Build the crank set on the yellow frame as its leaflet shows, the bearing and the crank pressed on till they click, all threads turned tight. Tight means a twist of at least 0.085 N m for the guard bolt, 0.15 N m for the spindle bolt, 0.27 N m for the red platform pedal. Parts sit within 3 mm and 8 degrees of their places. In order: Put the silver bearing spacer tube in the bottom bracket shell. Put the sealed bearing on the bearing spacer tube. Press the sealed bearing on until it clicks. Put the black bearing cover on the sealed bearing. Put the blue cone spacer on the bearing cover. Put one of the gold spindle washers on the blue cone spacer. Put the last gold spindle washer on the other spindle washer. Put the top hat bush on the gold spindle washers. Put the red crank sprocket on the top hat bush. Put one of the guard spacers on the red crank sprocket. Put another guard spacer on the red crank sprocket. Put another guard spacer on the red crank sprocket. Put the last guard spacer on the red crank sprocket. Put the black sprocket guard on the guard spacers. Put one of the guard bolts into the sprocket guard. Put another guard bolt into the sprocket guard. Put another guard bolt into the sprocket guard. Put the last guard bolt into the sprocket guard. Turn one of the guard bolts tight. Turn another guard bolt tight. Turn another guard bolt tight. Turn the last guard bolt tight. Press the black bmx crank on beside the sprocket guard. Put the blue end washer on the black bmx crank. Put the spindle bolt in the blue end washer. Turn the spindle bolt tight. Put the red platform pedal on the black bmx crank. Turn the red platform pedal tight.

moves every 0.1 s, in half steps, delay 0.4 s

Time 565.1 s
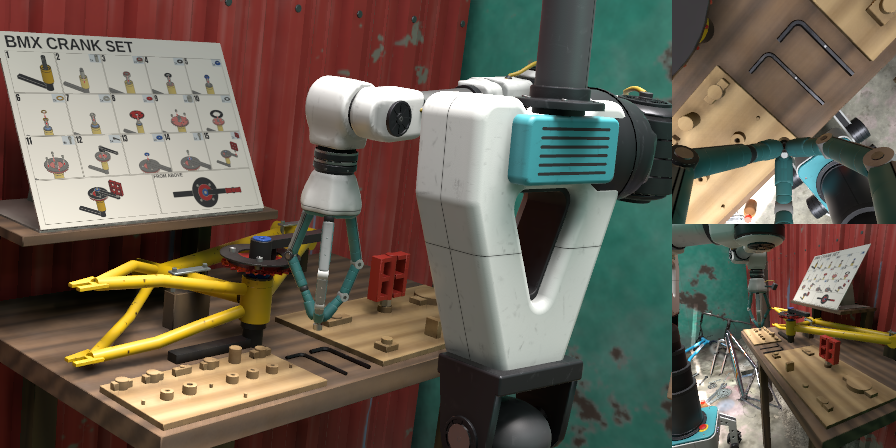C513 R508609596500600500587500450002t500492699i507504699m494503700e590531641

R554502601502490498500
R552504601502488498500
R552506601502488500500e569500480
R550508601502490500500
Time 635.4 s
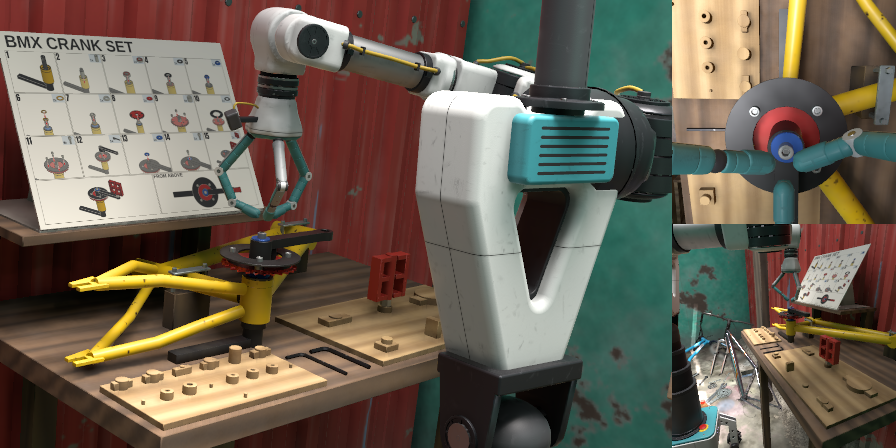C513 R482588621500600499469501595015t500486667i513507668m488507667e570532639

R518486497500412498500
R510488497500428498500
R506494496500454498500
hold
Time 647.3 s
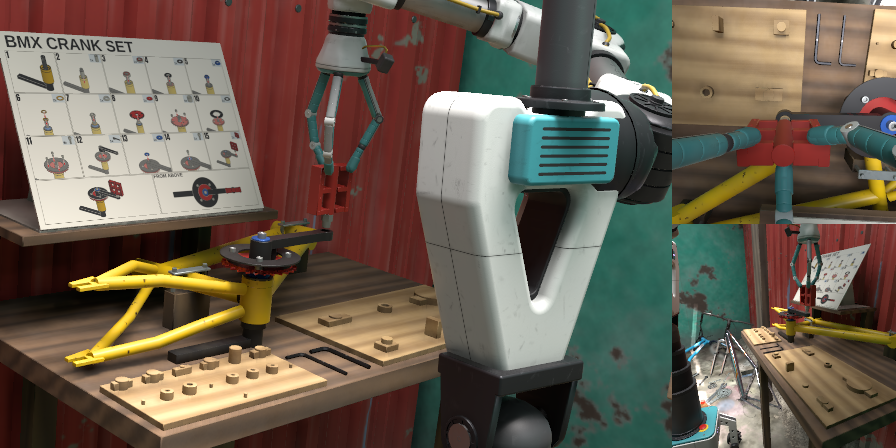C513 R504566647500600502405501467035t500471699i525514699m488507699e594512638

hold
R500500496
hold
hold
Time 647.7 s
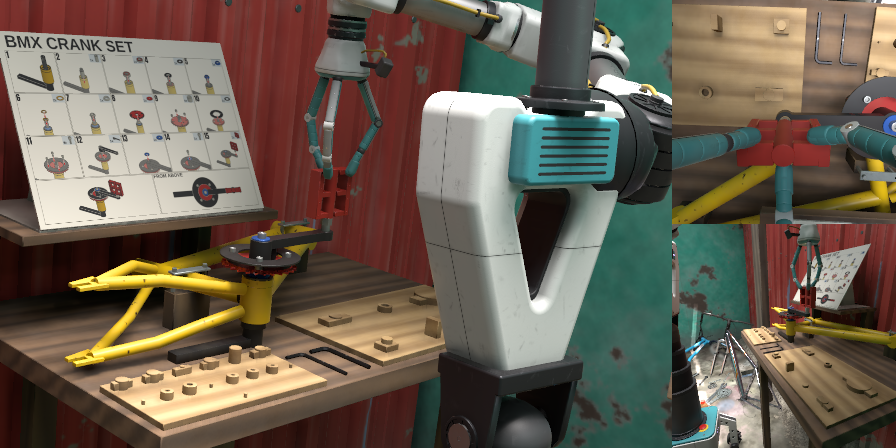C513 R504567647500600502405501468035t500471699i525514699m488507699e594513638

R500498496500542500500
R500496498500584500500
R500496498500614500500t500499500i499500501m501499500e504484496
R500496498500620502500i498501502m501498500
R500496498500622502500t500499501i496502502m502496500
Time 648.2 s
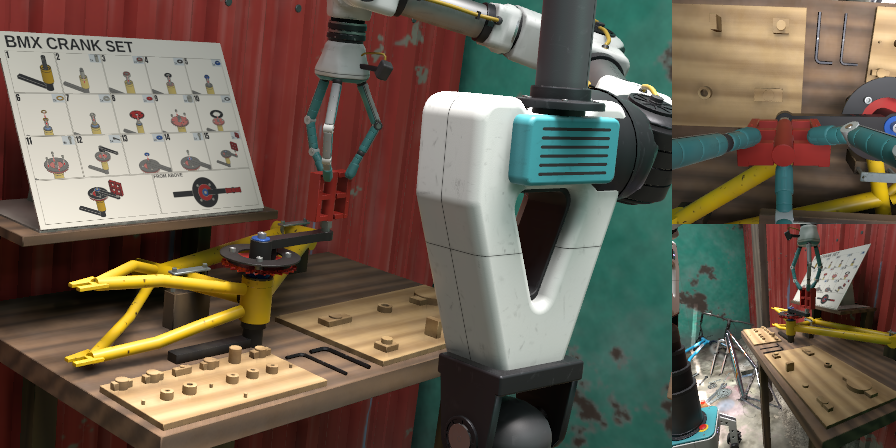C513 R504568647500600502405501467035t500471699i525515699m488507700e594513638

R500498498498624502500i493503501m503495499
R500498498498624500500i492504499m505494498e506486496
R500498498500622500500t500501499i492505497m506494497
R500498498502622500500
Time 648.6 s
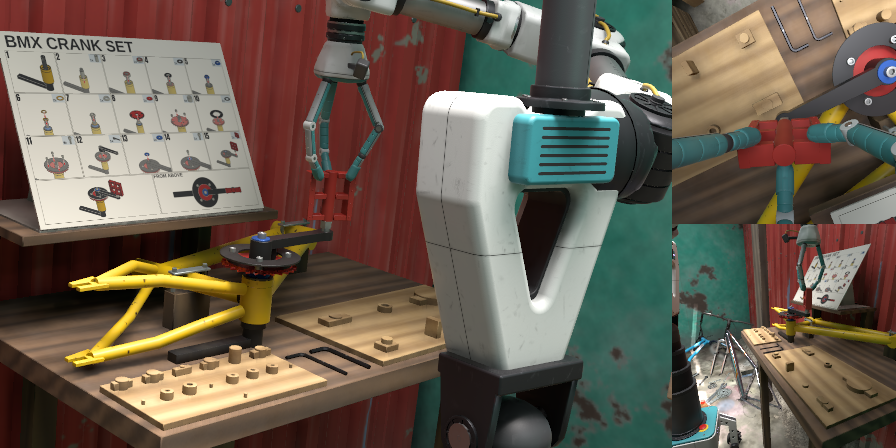C513 R504568647501600501407500536037t500471699i527513700m487508700e594511638

R500498498502622500500
R502498498500624500500e504486496
R502498498500624500500
R502498498502622500500
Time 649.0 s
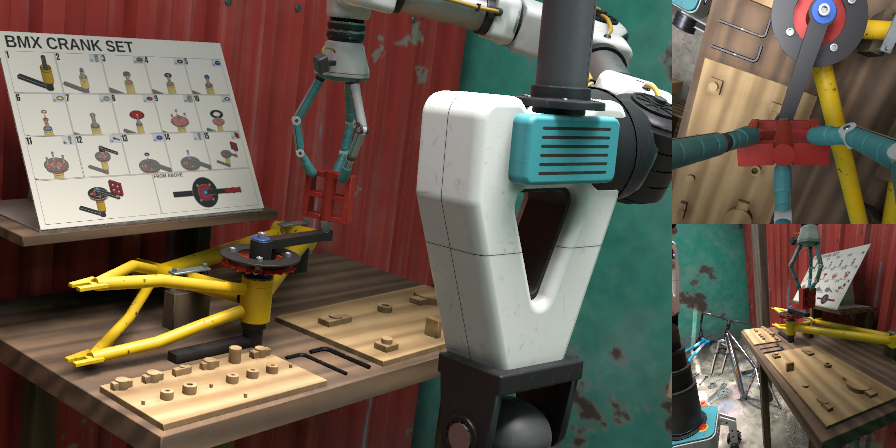C513 R504568647501600500458500591036t500470700i525515700m487506700e594508637

R502498498502622500500t500502500i501499500m504501499e506482494
R502498498502622500500t500503500i501498500m506502498
R502496496502616502500m507502498
R500498496502580502500i498503500m508500498
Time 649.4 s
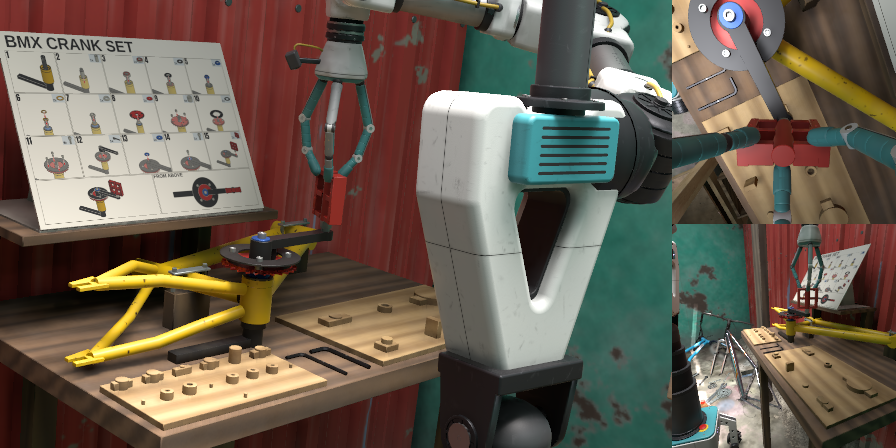C513 R504568647501600500533500594036t500470699i525515699m486506700e595505636

R502496498500540500500t500499500i495507500m508498498
R500496498500512500500i492510500m507494498
hold
hold
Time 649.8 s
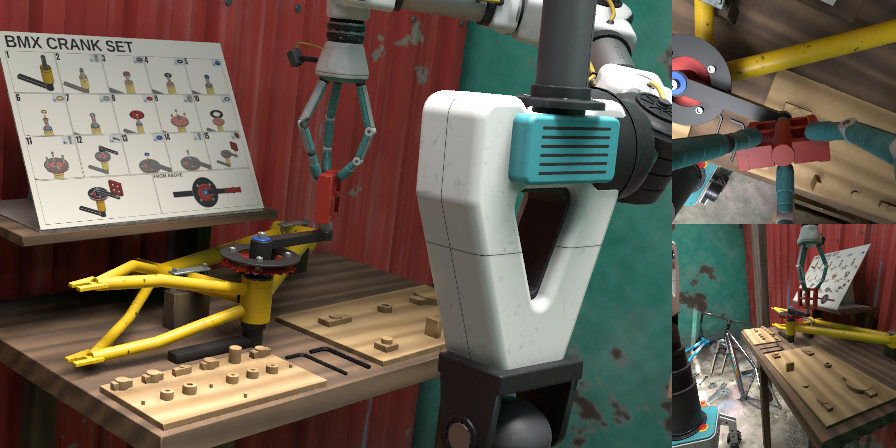C513 R504568647500600500588500548035t500473699i528511699m488509699e595502635

Rt500487500i512506500m491505500
Rt500484501i514508501m489507501
Rt500482502i516508502m488507502
Rt500485500i514507500m488507501
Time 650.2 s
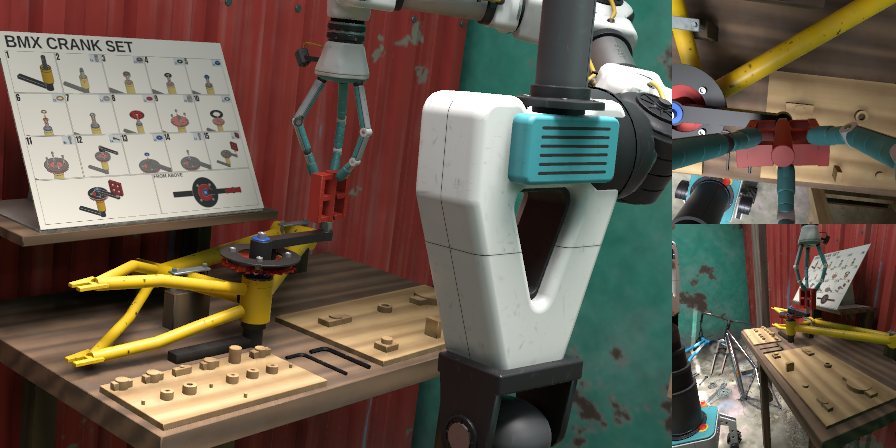C513 R504568647500600500592500539035t500472699i525515700m488509700e595502635

Rt500492499i507504499m489505500
Rt500499498i502502498m490504499
Rm489505499
Rt500501500m489505499
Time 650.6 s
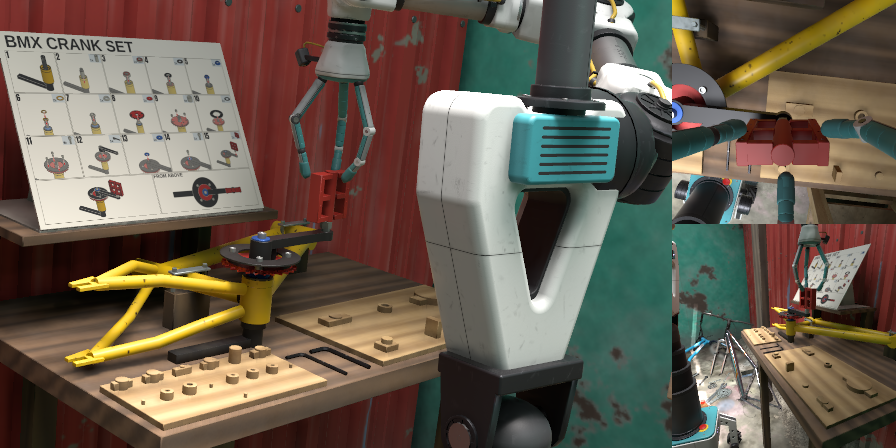C513 R505568647500600500592500539069t500452701i540523701m476516701e595502635

Rm491505499
hold
hold
hold
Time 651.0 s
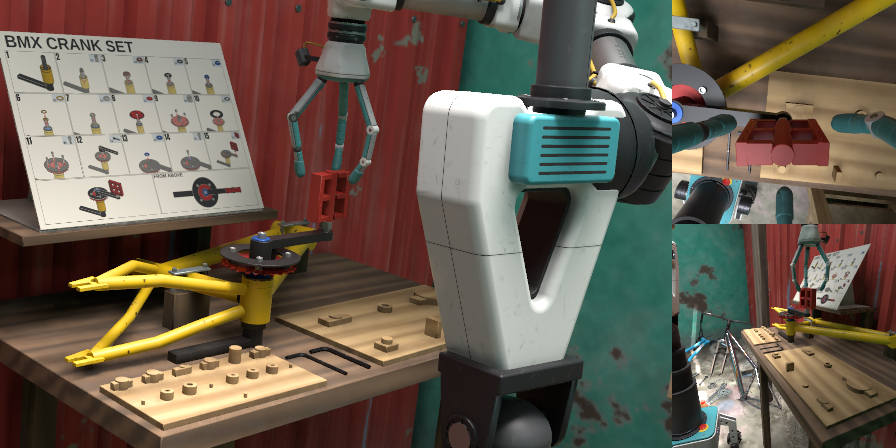C513 R505568647500600500592500539085t500449699i545526699m462522700e595502635

R518500503
R535500512
R529498522500496500500e526502499
R512498529500492500500e506500500
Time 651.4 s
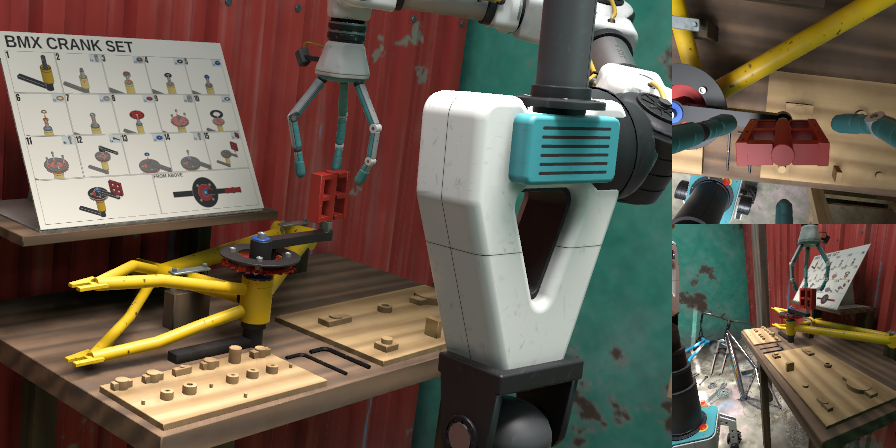C513 R505568647500600500592500539090t500448699i545526699m455526700e595502635

R502498542500488500500e494504502
R509498554500484500500e498516506
R537498552500480500500e524520505
R560498539502476500500e546520501
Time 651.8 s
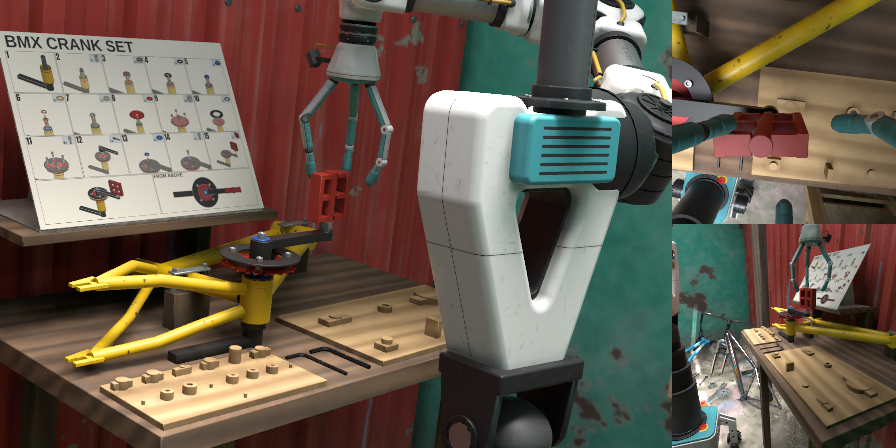C513 R509568651500600500591500541090t500448699i545526699m455526700e599502635

R570496502502472500500e564518497
R562496465502472500500e564512493
R524498433500470498500t500503500
R482498421500470498500t500503500
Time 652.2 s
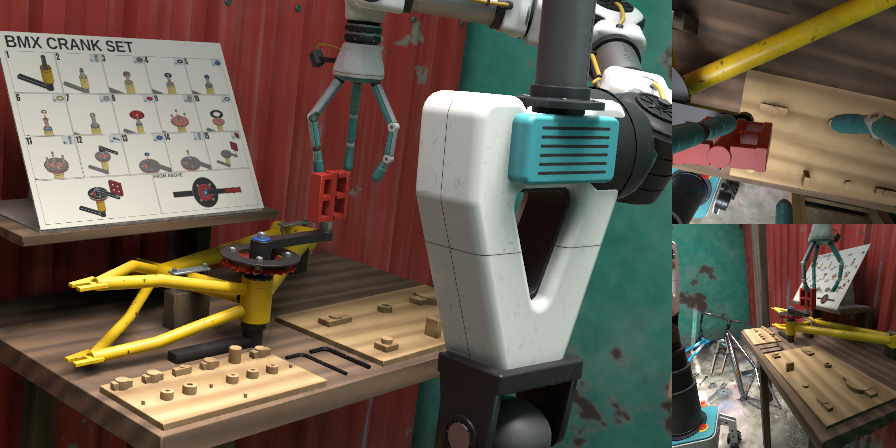C513 R514569660500600500586500552090t500448699i545526699m455526700e602505635

R435500445500468498500t500499500
R407500483500470500500t500494500
R410500533498470500500t500487500
R434500572500470500500t500485500e428506508
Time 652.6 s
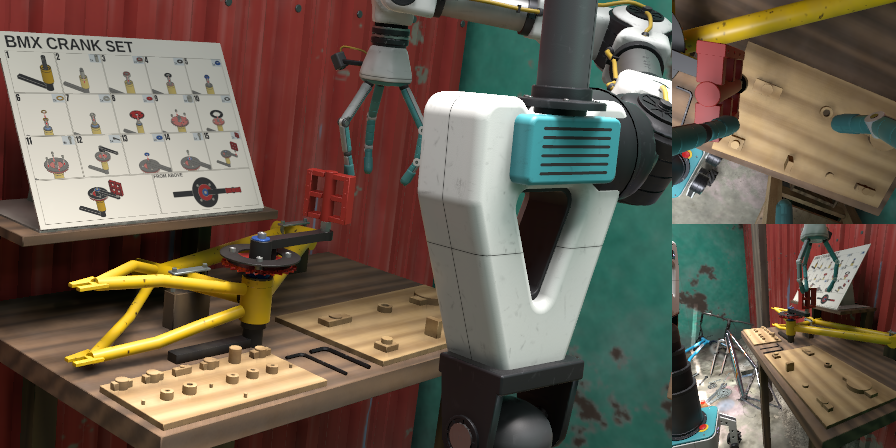C513 R520568652500600501575499566087t500453699i545526699m455526700e609505634

R485498587500470500500t500489500e470512506
R532498576502472502500t500499501e518512503
R566498536502472502500t500513501
R576498494502472500500
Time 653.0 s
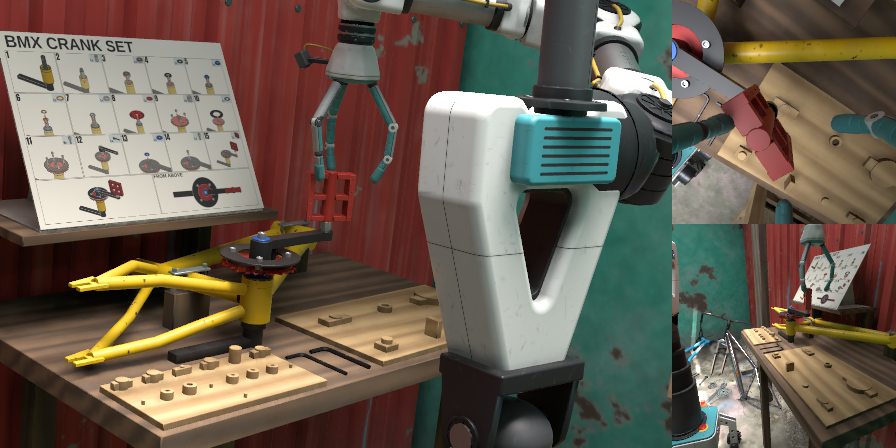C513 R506569655501600500560500580095t500441699i545526699m455526700e595505636

R555498447500468498500t500511500
R518498419500468498500
R458498424500468500500
R415500449500470500500
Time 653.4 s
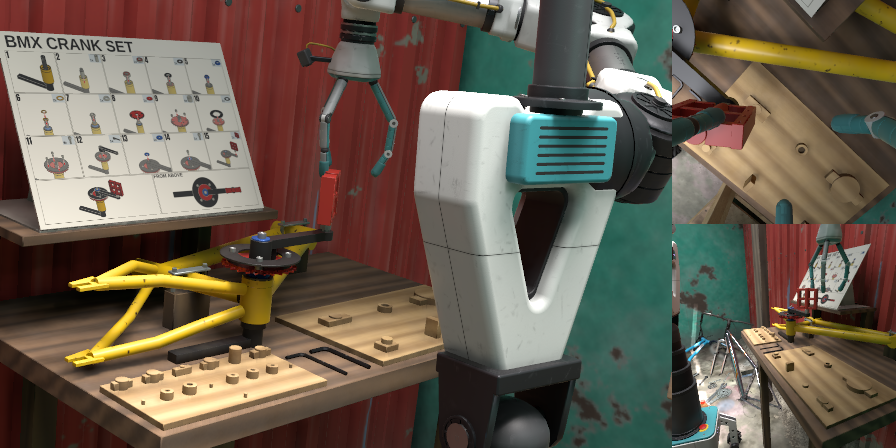C513 R513569664500600500546500589093t500445700i545526699m455526700e601507636

R400500495500470500500e406492505
R410500539500470500500
R454498573500470500500
R500498582500472500500
